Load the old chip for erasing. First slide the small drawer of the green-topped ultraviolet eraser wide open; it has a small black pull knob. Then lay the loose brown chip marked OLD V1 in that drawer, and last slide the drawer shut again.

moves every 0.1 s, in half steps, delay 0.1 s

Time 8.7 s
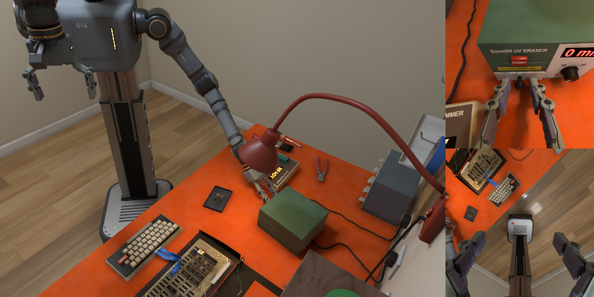C538 R414592415500600500401500486106e373563480 L559725461555562445429500429026e489649553

hold
hold
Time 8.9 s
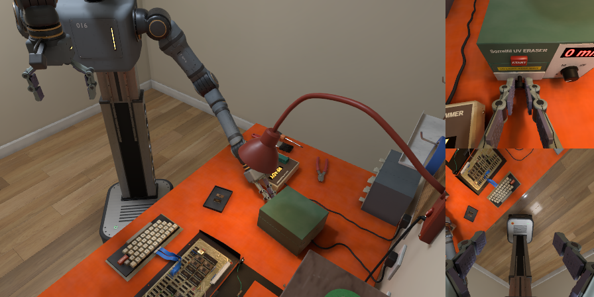C538 R414592415500600500401500486106e373563480 L559725461555562445429500429016e489649553

hold
hold
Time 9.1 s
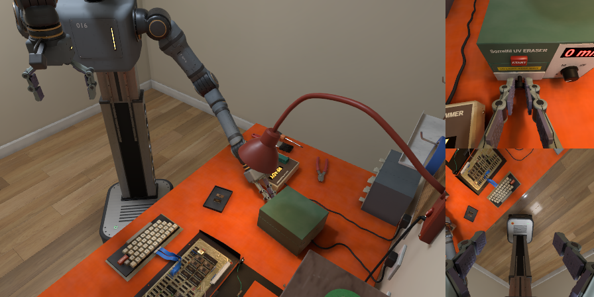C538 R414592415500600500401500486106e373563480 L559725461555562445429500429016e489649553

hold
L497494504
L496492504
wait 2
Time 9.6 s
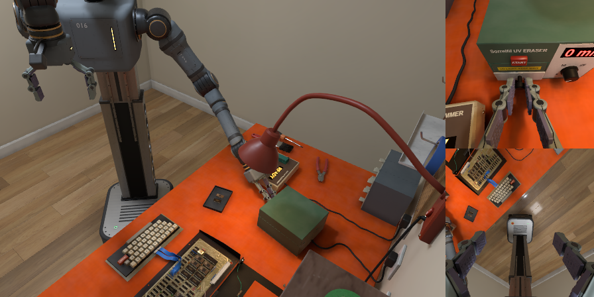C538 R414592414500600500401500486106e373563480 L559725461555562445429500429016e489649553

hold
hold
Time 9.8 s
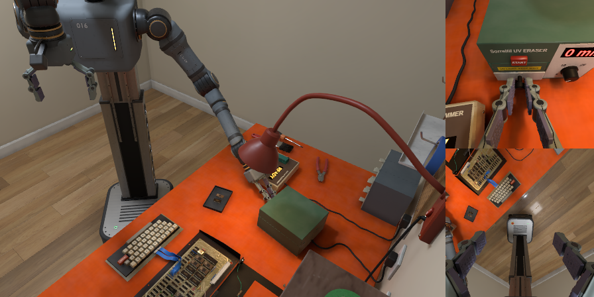C538 R414592414500600500401500486106e373563480 L559725461555562445429500429016e489649554

L488492513
L478492522
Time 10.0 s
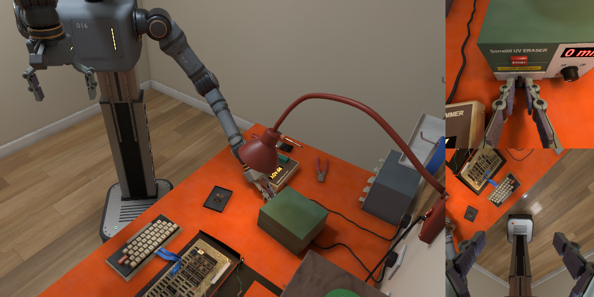C538 R414592414500600500401500486106e373563480 L559725461555562445429500429016e489649554

L460492540
L444492557
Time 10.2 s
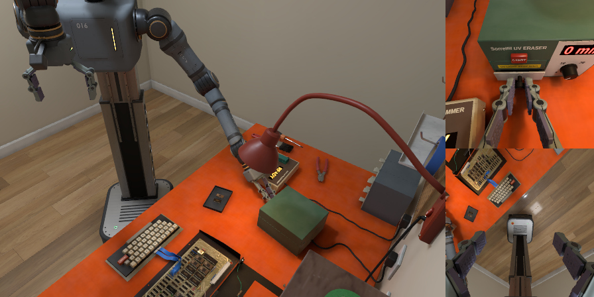C538 R414592414500600500401500486106e373563480 L558725462555562445429500429016e489649555

L428492570
L422494577
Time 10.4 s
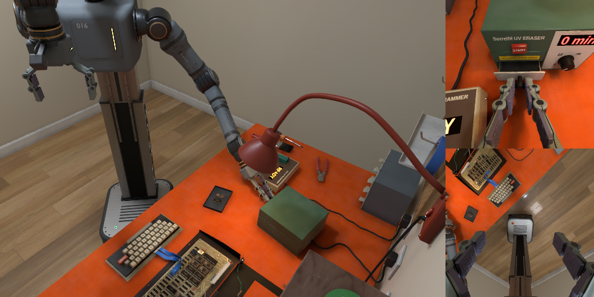C538 R414592414500600500401500486106e373563480 L554724466555562445430500429016e489649560

L423494574
L432496565
